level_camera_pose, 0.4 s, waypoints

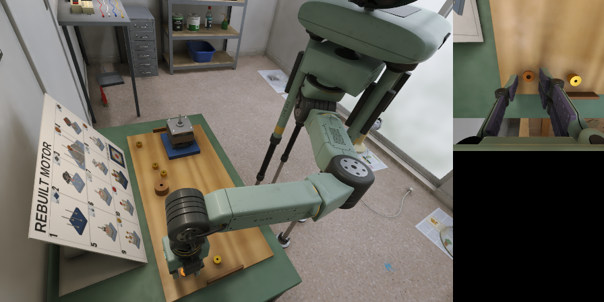R -17 598 202, 0 100 0, 91 0 42, 36. Base. Camera 646, 10 69 71, 99 -14 0
R496650301500600500591500542036 B500500500

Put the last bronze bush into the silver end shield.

R496652301500600499591500542028
